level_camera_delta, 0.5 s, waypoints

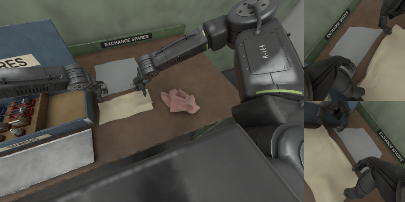R -54 479 354, 14 97 -19, -60 24 77, 50, tips 13 8 104, 20 71 106, 5 71 105, -8 33 56, -18 32 50. L -241 476 322, 1 97 -22, 4 -22 -97, 50, tips 13 -8 105, 20 -71 105, 5 -71 105, -8 -34 56, -18 -33 50. Base. Head -20 58. Camera 539, 0 85 53, 100 0 0

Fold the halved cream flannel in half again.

R485490460507455509501t500500500i500500500m500500500r500500500l500500500 L518492504510545497501t500500500i500500500m500500500r500500500l501500499 B500499500
